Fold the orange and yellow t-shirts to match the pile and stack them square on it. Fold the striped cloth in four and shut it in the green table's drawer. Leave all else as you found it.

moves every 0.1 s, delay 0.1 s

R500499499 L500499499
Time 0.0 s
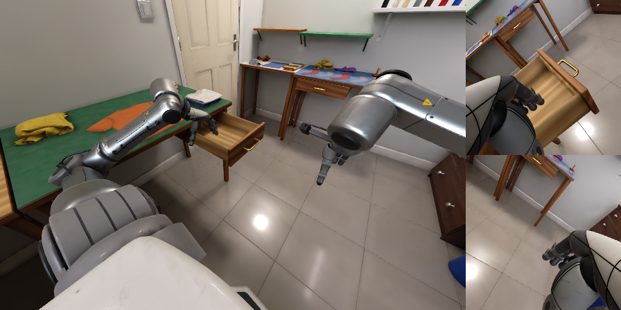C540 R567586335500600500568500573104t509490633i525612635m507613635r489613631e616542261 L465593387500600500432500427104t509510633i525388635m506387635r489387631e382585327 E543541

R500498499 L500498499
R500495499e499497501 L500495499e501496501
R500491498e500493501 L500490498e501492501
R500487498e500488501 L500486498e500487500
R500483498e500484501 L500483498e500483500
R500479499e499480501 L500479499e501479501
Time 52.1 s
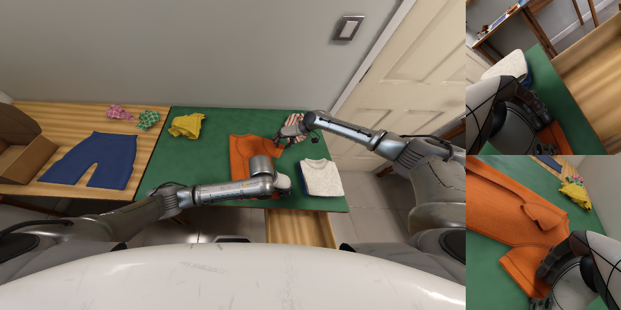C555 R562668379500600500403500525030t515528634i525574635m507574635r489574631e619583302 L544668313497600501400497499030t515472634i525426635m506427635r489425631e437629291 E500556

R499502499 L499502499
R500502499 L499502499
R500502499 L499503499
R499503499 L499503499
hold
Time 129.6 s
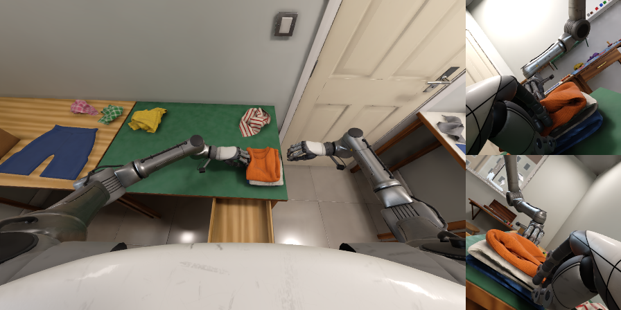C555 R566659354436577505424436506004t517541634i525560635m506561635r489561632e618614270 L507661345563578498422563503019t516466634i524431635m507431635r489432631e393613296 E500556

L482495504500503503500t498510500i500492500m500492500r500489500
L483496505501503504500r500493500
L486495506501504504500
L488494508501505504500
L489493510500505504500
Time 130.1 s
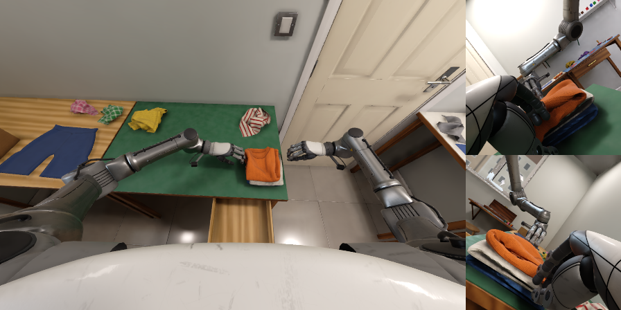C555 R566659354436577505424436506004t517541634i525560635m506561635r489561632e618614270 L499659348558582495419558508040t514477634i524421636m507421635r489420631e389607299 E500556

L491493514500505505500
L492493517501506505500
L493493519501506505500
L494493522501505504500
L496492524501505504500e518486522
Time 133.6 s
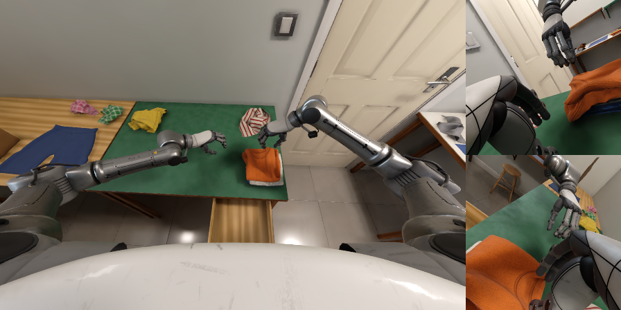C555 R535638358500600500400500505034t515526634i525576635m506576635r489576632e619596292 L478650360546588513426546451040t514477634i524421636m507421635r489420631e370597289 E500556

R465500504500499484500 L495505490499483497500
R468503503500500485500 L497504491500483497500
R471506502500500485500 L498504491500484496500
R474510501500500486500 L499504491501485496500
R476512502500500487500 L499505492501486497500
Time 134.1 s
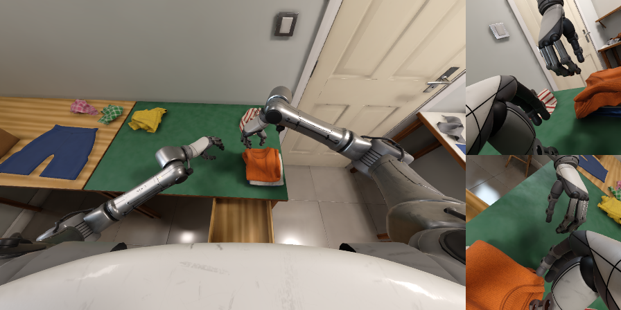C555 R520640360528596499404528504034t515526634i525576635m506576635r489576632e602594310 L477652356547585525445550432040t514477634i524421636m507421635r489420631e381623263 E500556

R478514502500500488500 L499505493501486498500
R480514501500500489500 L499504494500487498500
R482514501500500490500 L500504495500489498500
R484513501500499492500 L501504496500490498500
R489510500500499494500 L500503497500493499500
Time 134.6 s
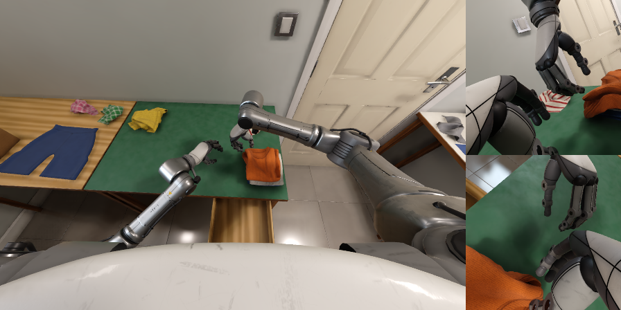C555 R510647361547588498412547504034t515526634i525576635m506576635r489576632e585594319 L476653354545582535463553423040t514477634i524421636m507421635r489420631e398636245 E500556

R495504499 L500501498500496500500
hold
hold
hold
hold
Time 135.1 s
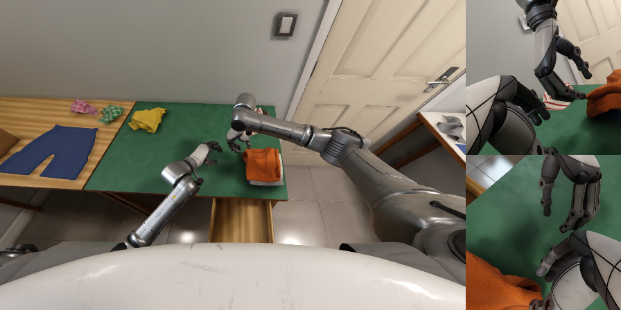C555 R508649361550587498413550504034t515526634i525576635m506576635r489576632e580595321 L476654353543582537468553421040t514477634i524421636m507421635r489420631e404639240 E500556

hold
R501500499 L501499499
hold
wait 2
R501502500
R501506500500500499500
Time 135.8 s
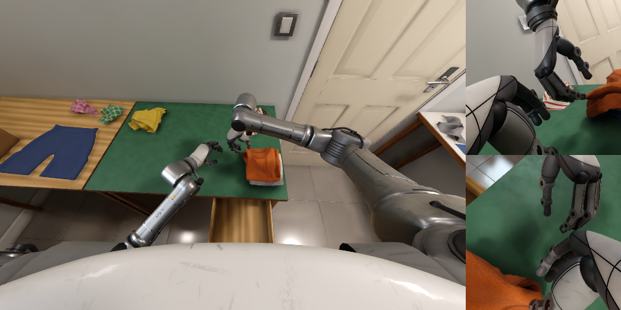C555 R508649362550587498413550504034t515526634i525576635m506576635r489576632e580595321 L477654353543582537467553421040t514477634i524421636m507421635r489420631e405639240 E500556

R502509500
R502510500500500498500
R503511500
R503511500
R503509500501500499500
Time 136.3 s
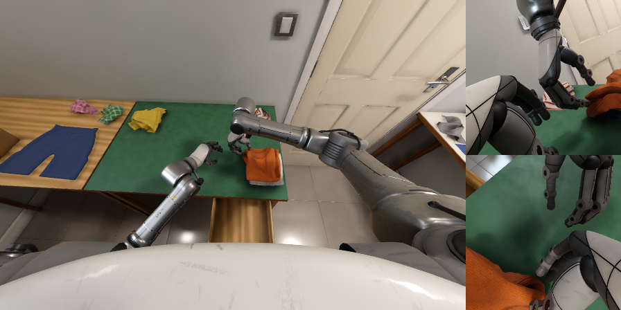C555 R509655362552585498415552504034t515526634i525576635m506576635r489576632e579597320 L477654353543582537467553421040t514477634i524421636m507421635r489420631e405639240 E500556

R502507500
R501504499500500499500
hold
hold
R501500499500500499500t500502500i500499500m500499500r500498500
R502500499500500498500t501505500i500496500m500495500r500494500
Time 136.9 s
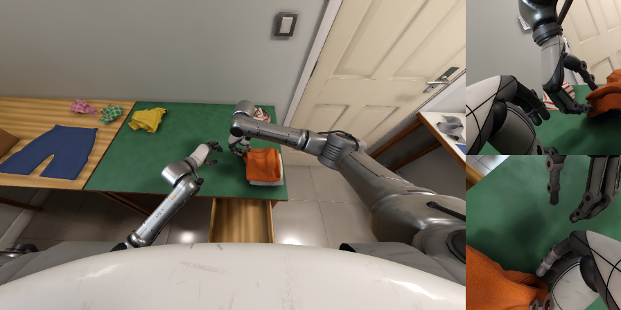C555 R510657362553585498415553504034t515526634i525576635m506576635r489576632e578597320 L477654353543582537467553421040t514477634i524421636m507421635r489420631e405639240 E500556

R502500499500500498500i500496500
R502499499500500498500t501504500i500496500m500495500r500494500
R502499499500500497500t500503500i500496500m500495500r500494500
R502499499t500503500i500496500m500495500r500494500
R502500499500500498500t500503500i500496500m500495500r500494500
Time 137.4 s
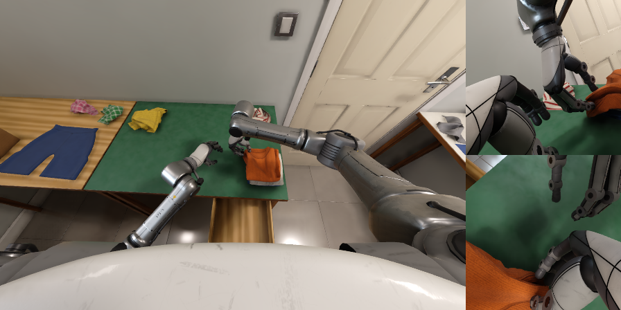C555 R511657362556583497418556504022t515532634i525571635m506570635r489568632e577597320 L477654353543582537467553421040t514477634i524421636m507421635r489420631e404639240 E500556

R503500499500500498500t500503500i500496500m500495500r500494500
R503499499500500497500t501503500i500496500m500495500r500494500
R502499499500500497500t501504500i500495500m500495500r500494500
R502500499i500495500m500495500r500494499
R502500499500500498500t501504500i500495500m500495500r500494499
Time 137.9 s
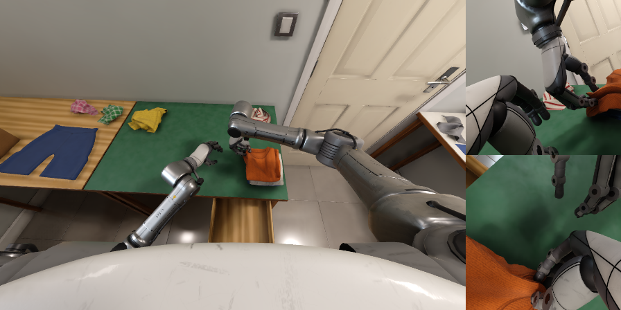C555 R512657362560580497420560503010t516536634i525564635m506561635r489558632e576596321 L477654353543582537467553421040t514477634i524421636m507421635r489420631e404639240 E500556

Rt501504500i500495500m500495500r500495500
Ri500495500m500495500
Rt501505500i500494499m500494499
Rt501506500i500493499
Rt500503499m500495499
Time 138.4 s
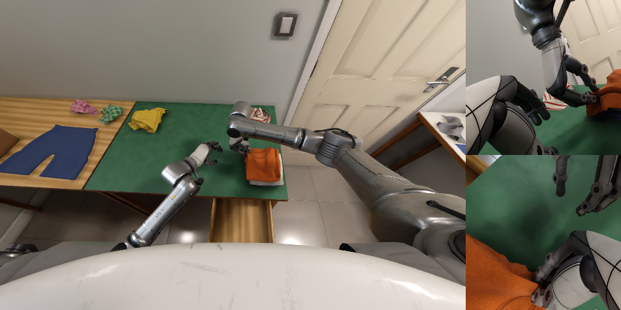C555 R513657362561579497421561503002t516538635i525557636m506556636r489551632e576596321 L477654353543582537467553421040t514477634i524421636m507421635r489420631e405639240 E500556

Rt501511497i498495498m500495498
Rt503527490i496487494m500490495
Rt505540482i495481491m499487493
Rt506543478i494478489m498485491
Rt506542479i495478489
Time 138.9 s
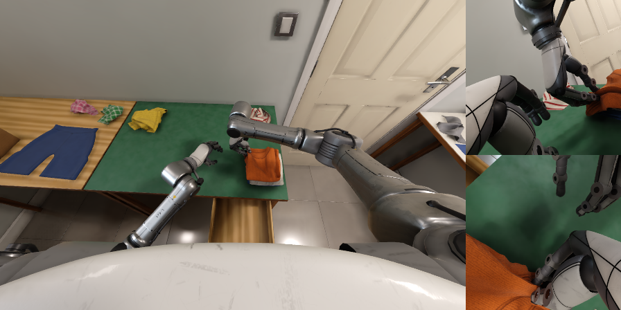C555 R513657362561579497421561503000t516539635i525555636m507556637r489551632e576596321 L477654353543582537467553421040t514477634i524421636m507421635r489420631e405639240 E500556

Rt506542479
Rt506542479
Rt506542479
R501498499500500501500t506542479
R502494498501500503500t506542479
R504491497501500505500t506542479
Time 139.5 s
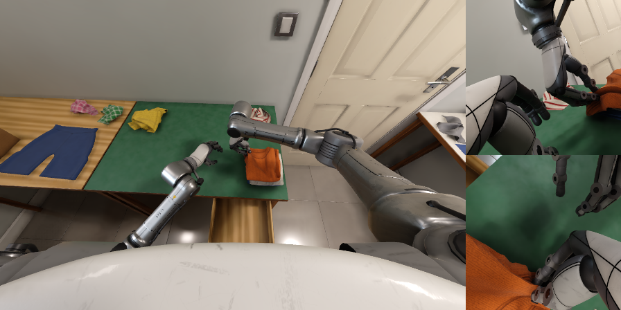C555 R513657362561579497421561503000t517539635i525555636m509557637r489551632e576596321 L477654353543582537467553421040t514477634i524421636m507421635r489420631e405639240 E500556

R506488497500500506500t506542479
R506487498500500507500t506542479
R506487497500500507500t506542479
R506488497500500506500t506542479
R505489497500500506500t506542479
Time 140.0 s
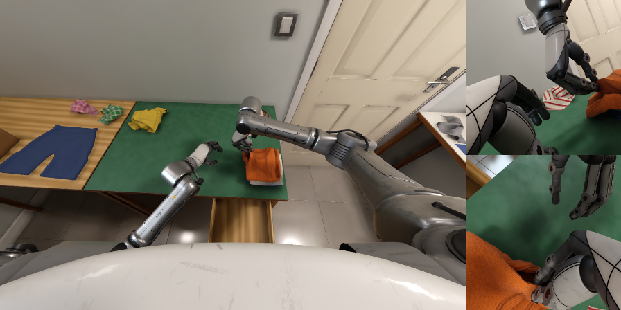C555 R515651361551586498414551504000t517540635i525555636m509557637r489551632e585595318 L477654353543582537467553421040t514477634i524421636m507421635r489420631e404639240 E500556

R503491498t506542479
R502495498500500502500t506542479
Rt506542479
Rt506541479
Rt506541479
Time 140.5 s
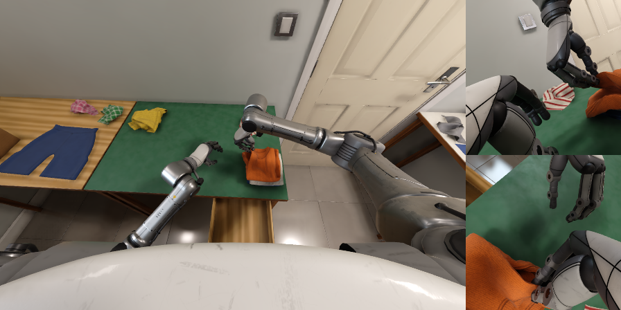C555 R516649361547588498412547504000t517540635i525555636m509557638r489551632e588595317 L477654353543582537467552421040t514477634i524421636m507421635r489420631e404639240 E500556

R501498499500500501500t506542479 L502501498
R502497499500500503500t506542479 L506503497500499499500
R504496498500500505500t506542479 L510504497500498498500
R505495497500500507500t506542479 L512505496500497498500
R506494497500500508500t506541479 L514507496500497498500
R507494497500500508500t506541479 L515507496500496498500
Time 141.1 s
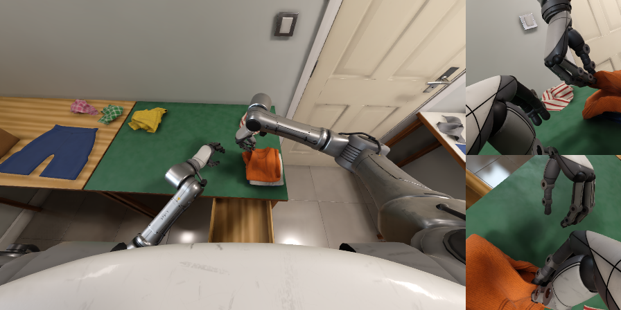C555 R517648360541591498409541504000t517540635i525555636m509557638r489551632e591596315 L480656353544581538470553421040t514477634i524421636m507421635r489420631e410641237 E500556

R507494497500500509500t506541479 L516507496500496498500
R508494497501500509500t506541479 L516507496499496498500
R509493497501500510500t506541479i495477489 L517507496499496498500
R510494496500500510500t506541479 L518507496499496498500
R511494496500500512500t506541479 L520506496500496498500
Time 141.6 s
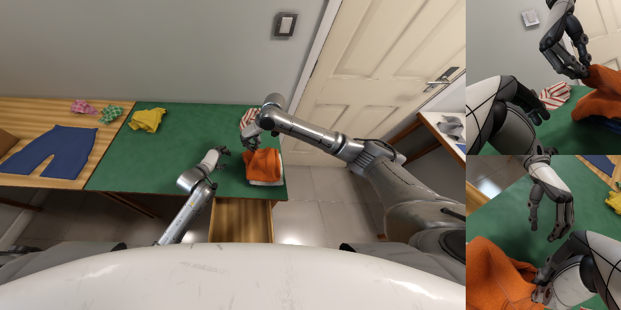C555 R520645359527596499404527504000t517540635i525556636m509557638r489551632e600597310 L488660351544580540478553418040t514477634i524421636m507421635r489420631e425644232 E500556

R512494496500500513500t506541479 L521506497500496498500
R514494495500500514500t506541479 L522505499500497498500
R515494495501500514500t506541479 L524505501501497499500
R516494495501500514500t506541479 L524504503501497499500e529498502
R515495495500500514500t506541479 L523504505e522498506
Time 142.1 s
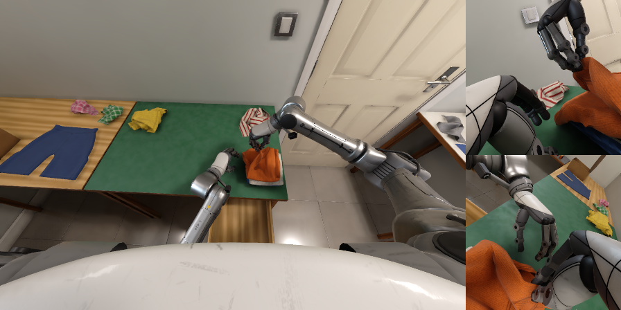C555 R525643358504600500400504504000t517540635i525556636m509557638r489551632e611599300 L499663351544579543485554417040t514477634i524421636m507421635r489420631e442644228 E500556

R513496496500500514500t506541479 L518503507500498499500e517498509
R510497497500500514500t506541479 L512502508501498498500e515498508
R507498497500500511500t506541479 L507501509501498498500e510499509
R505499497500500507500t506541479 L504500511e504501513
R503499498500500504500t506541479 L502499513e498501517
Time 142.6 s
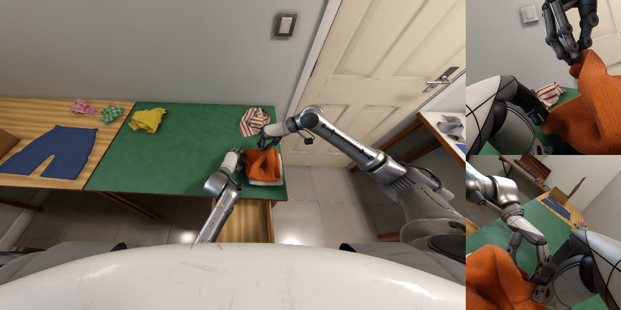C555 R530641356480598501402480504000t517541635i525556636m509557638r489551632e618601289 L507665355544577545489555417040t514477634i524421636m507421635r489420631e450643231 E500556

R502499499500500503500t505541479 L501499515e494502520
R501498499500500502500t505541479 L500500514e493501520
R500499498500500502500t505541479 L500499513e495501519
R500499498t505541479 L500498510e497500514
Rt505541479 L500499505e499500508
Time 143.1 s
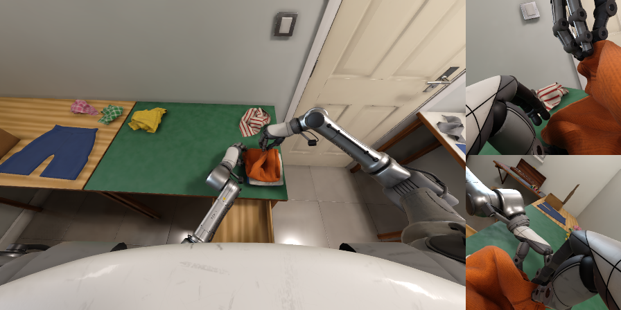C555 R532641356475597501403475504000t517541635i525556636m509558638r489551632e619601287 L508665362544577545489555417040t514477634i524421636m507421635r489420631e448644240 E500556

Rt505541479 Le500500504
Rt505541479
Rt505541479
Rt505541479
Rt505541479
R498499499t505541479 L498499499
Rt505541479
Rt505541479
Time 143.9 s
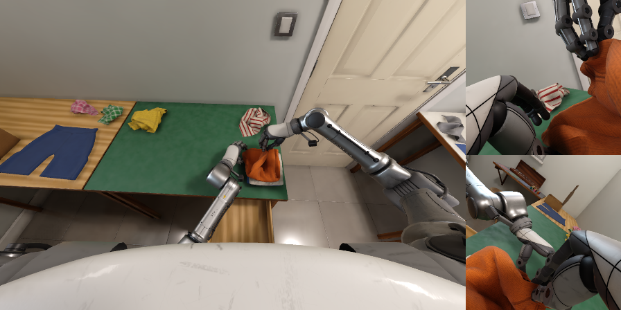C555 R532641356474597501403474504000t517541635i525556636m509558638r489551632e619602286 L508665364544577545489555417040t514477634i524421636m507421635r489420631e448644241 E500556

Rt505541479
Rt505541479
Rt505541479 Lt501497500i500502500m500502500r500502500
Rt505541479 L499500499t501493500i500505500m500505500r500505500
Rt505541479 Li500505500m500505500r500505500e497500503
Rt505541479 L498501499t501495500i500505500m500505500r500505500e495500505
Rt505541479 L498501500t501496500i500505500m500505500r500505500e494500505
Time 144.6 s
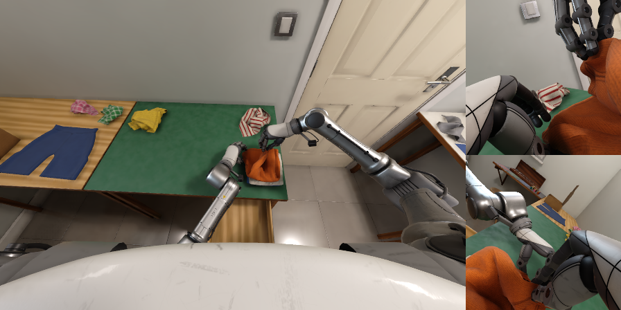C555 R532641356474597501403474504000t517541635i525556636m509558638r489551632e619602287 L508665364544577545489555417030t515472634i524425636m507425635r489424631e447644242 E500556

Rt505541479 L498502500t501496500i500505500m500505500r500505500e495500505
Rt505541479 L499501500500500501500t501496500i500505500m500505500r500505500e495501505
Rt505541479 L499501499t501496500i500505500m500505500r500505500e495501505
Rt505541479 L499501499t501496500i500506500m500505500r500505500e495500505
Rt505541479 L498501500t501496500i500506500m500505500r500505500e495500505
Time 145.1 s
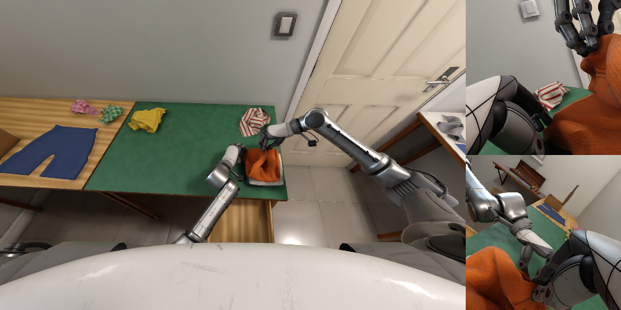C555 R532641356474597501403474504000t517541635i525556636m509558638r489551632e619602286 L508666364543578545489555417016t516465634i524433636m507433635r489432631e444644243 E500556

Rt505541479 L498501500t501496500i500506500m500505500r500505500e495500505
Rt505541479 L498501500t501496500i500506500m500506500r500506500e495500505
Rt505541479 L498501500500499500500t501496500i500506500m500506500r500506500e496500505
Rt505541479 Lt501496500i500507499m500506499r500506500e497500504
Rt505541479 Lt501495500i500507498m500506499r500506500
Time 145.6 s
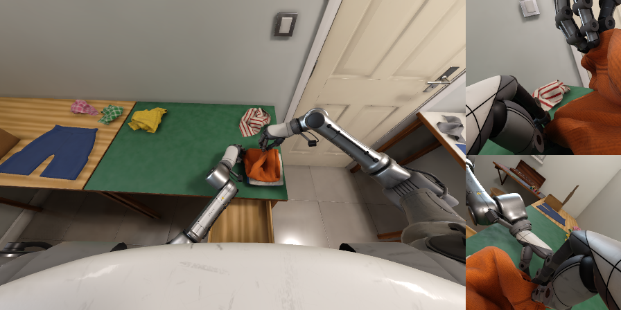C555 R532641356474597501403474504000t517541635i525556636m509558638r489551632e619602286 L507667365543578546489555417002t517459634i525442636m507442636r489441632e442644245 E500556

Rt505541479 Lt501494500m500506500r500506500
Rt505541479 Lt501493498m499503499
Rt505541479 Lt503476491i496513495m499508496
Rt505541479 Lt505463483i494521491m499512493
Rt505541479 Lt506459479i493524489m499514493
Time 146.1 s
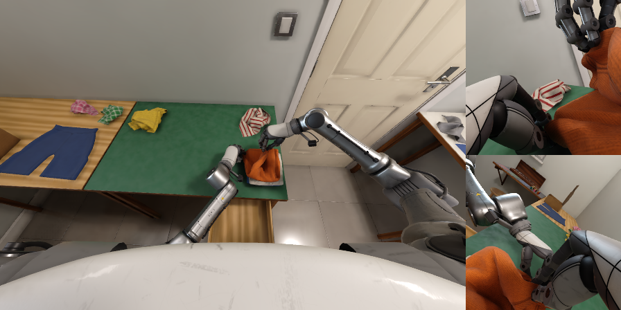C555 R532641356474597501403474504000t517541635i525556636m509558638r489551632e619602286 L507667365543578546489555417000t517459635i525445636m507444636r489449632e441644245 E500556

Rt505541479 Lt505460479
Rt505541479 Lt505460479i493524488
Rt505541479 Lt505460479
Rt505541479 Lt505460479
Rt505541479 Lt505460479
Rt505541479 L498497499499501500500t505461479
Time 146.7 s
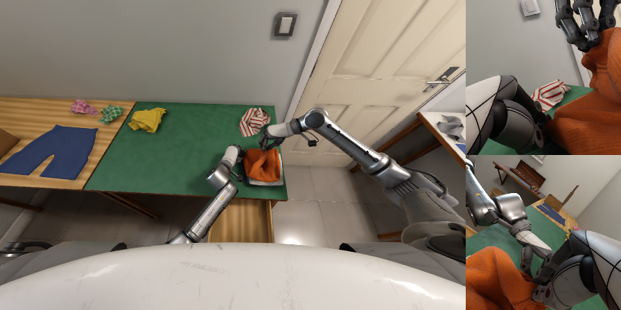C555 R532641356474597501403474504000t517541635i525556636m509558638r489551632e619602286 L507667365543578546489555417000t517456635i526445636m507454632r489449632e441644245 E500556

Rt505541479 L497493499498502500500t505461479
Rt505541479 L496489500498503500500t505461479
Rt505541479 L496487501497503500500t505461479
Rt505541479 L497486500496504500500t505461479
Rt505541479 L498486500496505499500t505461479
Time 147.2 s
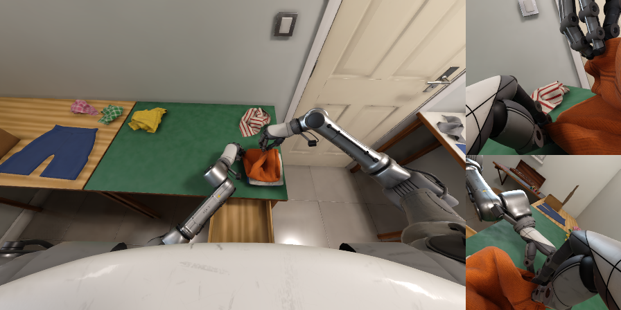C555 R532641356474597501403474504000t517541635i525556636m509558638r489551632e619602286 L506664365544579542487552416000t517456635i526445636m507454632r489449632e433644250 E500556

R499499499t505541479 L499486500496505499500t505461479
Rt505541479 L501487500496504499500t505461479
Rt505541479 L503487500496504500500t505461479
Rt505541479 L504489500496504500500t505461479
Rt505541479 L504490499496503500500t505461479
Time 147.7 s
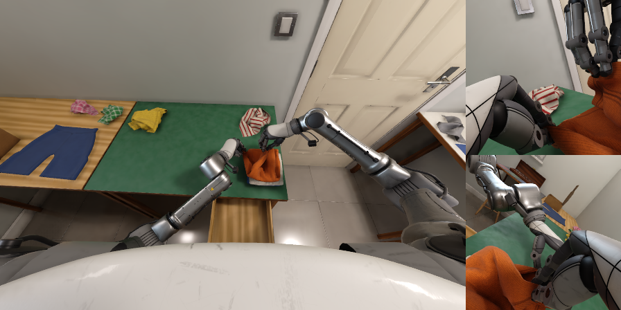C555 R532641356474597501403474504000t517541635i525556636m509558638r489551632e619602286 L507658365548582533481546413000t517456635i526445636m507454632r489449632e423641260 E500556

Rt505541479 L504492499497503500500t505461479
Rt505541479 L503494499498502499500t505461479
Rt505541479 Lt505461479
Rt505541479 Lt505461479
Rt505541479 Lt505461479
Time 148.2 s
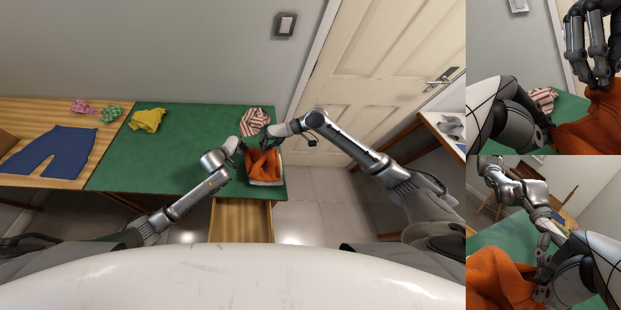C555 R532641356474597501403474504000t517541635i525556636m509558638r489551632e619602286 L509655364549583527477542412000t517456635i526445636m507454632r489449632e420639265 E500556

Rt505541479 Lt505461479
R501498499500500501500t505541479 L501497499500501500500t505461479
R503498498500500503500t505541479 L503494500499503500500t505461479
R505498497501500505500t505541479 L506492500498505500500t505461479
R506499497501500506500t505541479 L507491501497505499500t505461479
R507499497500500507500t505541479 L509492500497506499500t505461479
R507499497500500507500t505541479 L510493500497507499500t505461479
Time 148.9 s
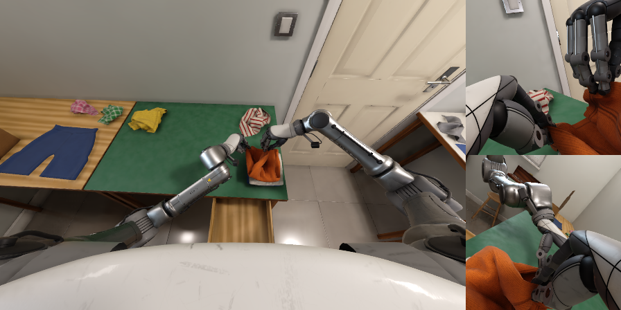C555 R534640355468595502406467504000t517541635i525556636m509558638r489551632e621603282 L512652365551583521472539412000t517456635i526445636m507454632r489449632e417636273 E500556

R507499498500500506500t505541479 L510496500497507499500t505461479
R506500498500500505500t505540479 L510498500498506499500t505461479
R505500498500500504500t505540479 L511500500498505500500t505461479
R504500497500500504500t505540479 L512502500498505500500t505461479
R504500498500500504500t505540479 L511504500498505499500t505461479
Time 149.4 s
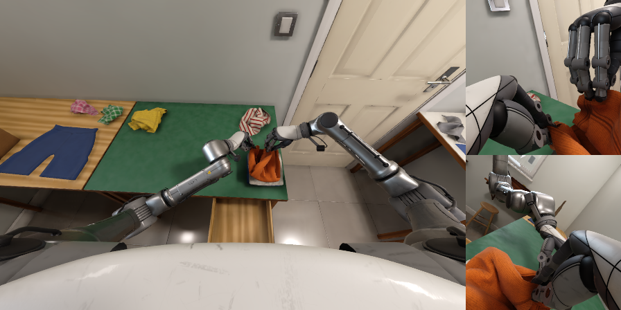C555 R537640354459591502409459504000t517541635i525556636m509558638r489551632e622604279 L518651365554583513464536414000t517456635i526445636m507454632r489449632e415633280 E500556

R503500498500500504500t505540479 L510505499499505499500t505461479
R502500499500500503500t505540479 L509505499499504499500t505461479
R501500498500500502500t505540479 L508506499499504499500t505461479
R501500499501500502500t505540479 L505504499t505461479
Rt505540479 Lt505461479
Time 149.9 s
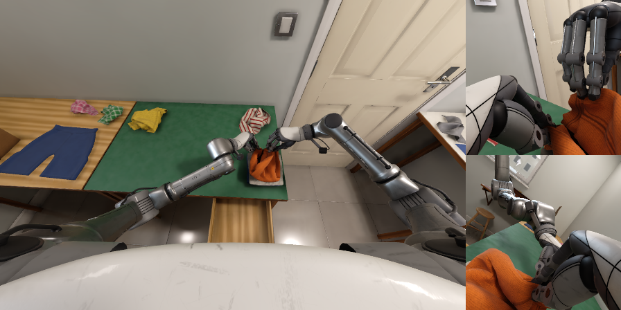C555 R538641354454589502411454504000t517541635i525556636m509558638r489551632e622606277 L523654365556583506457535417000t517456635i526445636m507454632r489449632e416630285 E500556

R499499499500500500500t505540479 Lt505461479
Rt505540479 Lt505461479
Rt505540479 Lt505461479
Rt505540479 Lt505461479
Rt505540479 L498500499498500501500t505461479
Rt505540479 L497502499496500502500t505461479
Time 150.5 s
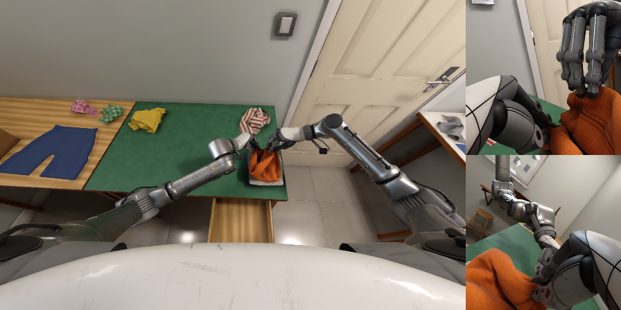C555 R539641354453588502412453504000t517541635i525557636m509558638r489551632e622606277 L524655365556583505457535417000t517456635i526445636m507454632r489449632e416630286 E500556

Rt505540479 L496504499495500503500t505461479
Rt505540479 L496504499495500503500t505461479
Rt505540479 L497502499496500502500t505461479
Rt505540479 Lt505461479
Rt505540479 Lt505461479
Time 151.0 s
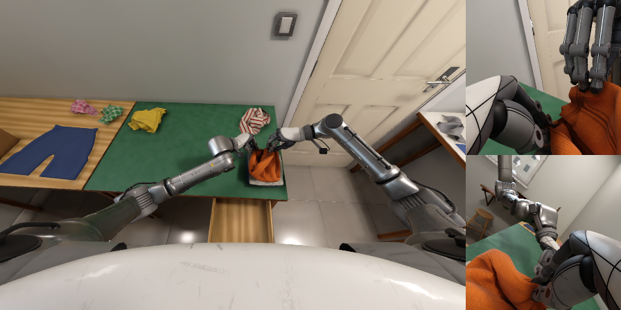C555 R539641354453588502412453504000t517541635i525557636m509558638r489551632e622606276 L522657364552585499456526414000t517456635i526445636m507454632r489449632e415628289 E500556

Rt505540479 Lt505461479
Rt505540479 Lt505461479
Rt505540479 Lt504468484i494519491m499500499r500497500
Rt505540479 L499499499499500501500t501489495i498503498m500490502r500492500
Rt505540479 Lt498509499i499493498m501479504r500482500
Rt505540479 L498498499499500501500t497516500i499490498m501479503r500486500
Rt505540479 L498498498t497519501i499484499m500484502r500491499
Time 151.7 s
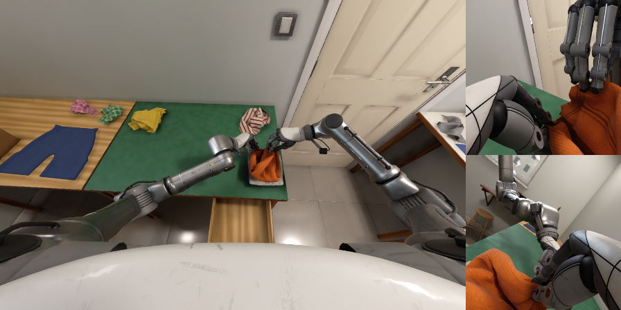C555 R539641354453588502412453504000t517541635i525557636m509558638r489551632e622606277 L522657364551586498455525414000t518455633i526441636m507445633r489440632e415628290 E500556

Rt505540479 L498498498498500500500t498510501i499488501m499491501r500494500
Rt505540479 L498498498498500501500t500502500i499495501m499496501r500496500
Rt505540479 Li500501500m500499500
Rt505540479 L499498499499500501500
Rt505540479 Lt500499500
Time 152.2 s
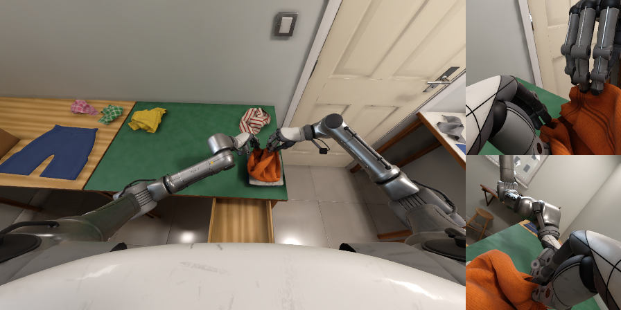C555 R539641354453588502412453504000t517541635i525557636m509558638r489551632e622606276 L522656364550586496455522413027t515471634i525428635m506428636r489428631e415627291 E500556

Rt505540479
Rt505540479
Rt505540479
Rt505540479
Rt505540479
Rt505540479 L497496497
Rt505540479 L494493495500500501500
Rt505540479 L490490494500500502500
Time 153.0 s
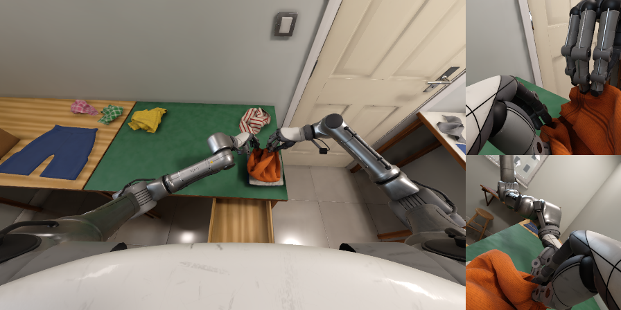C555 R539641354453588502412453504000t517541635i525557636m509558638r489551632e621606276 L521655363549587495455521413026t515470634i525428635m507428635r489428631e413626291 E500556

Rt505540479 L489489493501500502500
Rt505540479 L487488493502500502500
Rt505540479 L485489494503500502500
Rt505540479 L482488495503501502500
Rt505540479 L480488495504502503500e479491502
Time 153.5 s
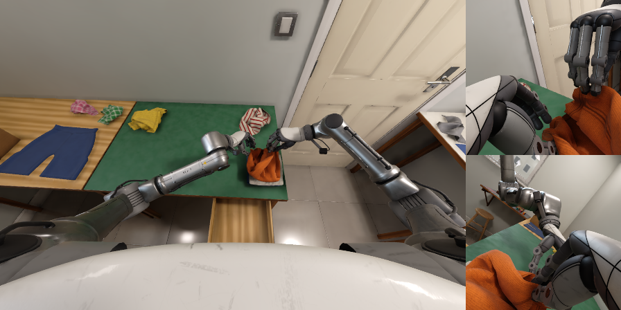C555 R539641354453588502412453504000t517541635i525557636m509558638r489551632e621606277 L514650360546589498454522414026t515470634i525428635m507428635r489428631e407625289 E500556

Rt505540479 L478489495504502503500e478490501
Rt505540479 L477492495504501503500e478492498
Rt505540479 L476494495505501502500
Rt505540479 L476497494505502501500
Rt505540479 L476499493506503501500
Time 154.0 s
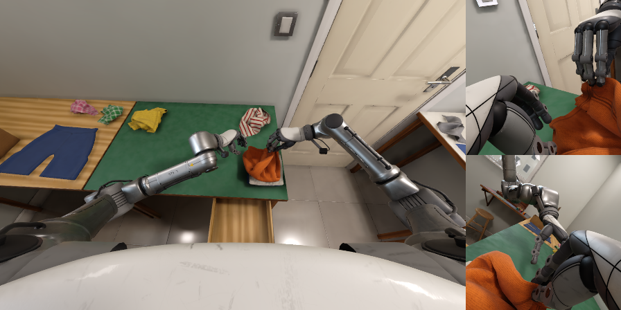C555 R539641354453588502412453504000t517541635i525557636m509558638r489551632e622606276 L503646359542591504451527417026t515470634i525428635m507428635r489428631e398622288 E500556

Rt505540479 L476500493506503501500
Rt505540479 L476500493506502500500
Rt505540479 L477500493506502500500
Rt505540479 L478500494506502500500
Rt505540479 L479501494506502500500
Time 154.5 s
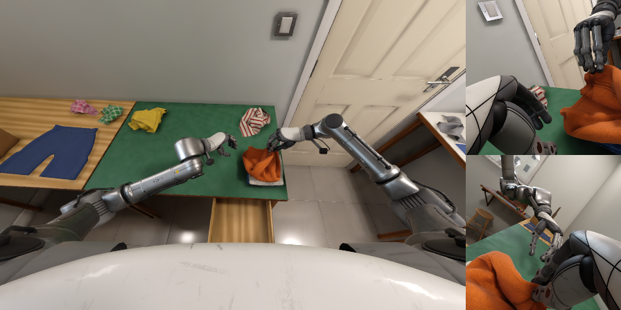C555 R539641354453588502412453504000t517541635i525557636m509558638r489551632e622606277 L492647356541590512447535422026t515470634i525428635m507428635r489428631e387620280 E500556

Rt505540479 L480501494505502500500
Rt505540479 L482502494505502500500
Rt505540479 L484502495504501500500
Rt505540479 L486502495503501500500
Rt505540479 L491500497502501500500
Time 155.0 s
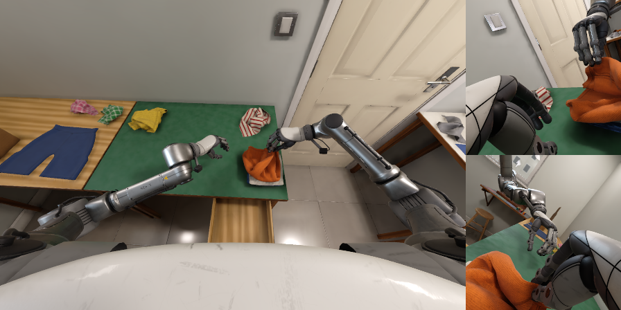C555 R539641354453588502412453504000t517541635i525557636m509558638r489551632e622606277 L482647354542589519445541427026t515470634i525428635m507428635r489428631e378618272 E500556

Rt505540479 L496500498
Rt505540479 L499499499
Rt505540479
Rt505540479
Rt505540479
Rt505540479 L500499499501501500500t500498500i500501500m500502500r500502500
Rt505540479 L503500500502504500500t501495500i500504500m500505500r500505500
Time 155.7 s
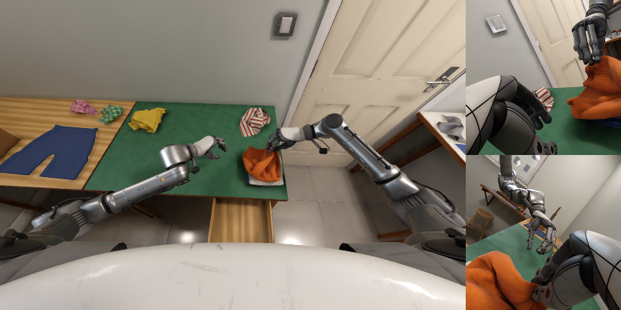C555 R539641354453588502412453504000t517541635i525557636m509558638r489551632e622606277 L481648353542589519445542428026t515470634i525428635m507428635r489428631e377617271 E500556

Rt505540479 L506500501502506500500
Rt505540479 L508500501503509500500t501496500i500504500m500505500r500505500
Rt505540479 L510500501503510500500t501496500i500504500m500505500r500505500
Rt505540479 L512501501504512500500i500504500m500505500r500505500
Rt505540479 L513502501504513500500t501496500i500504500m500504500r500504500
